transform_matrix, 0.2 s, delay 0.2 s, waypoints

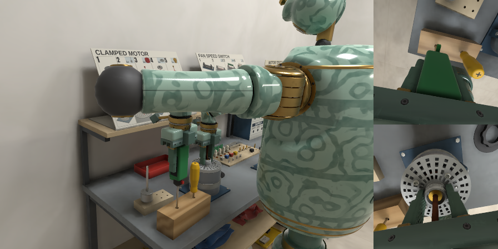R 402 1 134, -1 0 -100, -1 -100 0, 36. L 315 249 215, -1 0 -100, 7 -100 0, 42. Base. Camera -194 779 548, 65 -71 -27, -73 -68 5
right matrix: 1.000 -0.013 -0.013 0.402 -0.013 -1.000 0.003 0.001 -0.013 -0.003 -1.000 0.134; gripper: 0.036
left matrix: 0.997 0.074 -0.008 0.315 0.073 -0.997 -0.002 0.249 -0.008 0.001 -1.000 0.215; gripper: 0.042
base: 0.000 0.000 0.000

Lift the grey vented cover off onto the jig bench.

right matrix: 1.000 -0.022 -0.011 0.402 -0.022 -1.000 -0.001 0.001 -0.011 0.001 -1.000 0.164; gripper: 0.026
left matrix: 0.997 0.074 -0.014 0.315 0.074 -0.997 0.006 0.248 -0.013 -0.007 -1.000 0.186; gripper: 0.032
base: 0.000 0.000 0.001
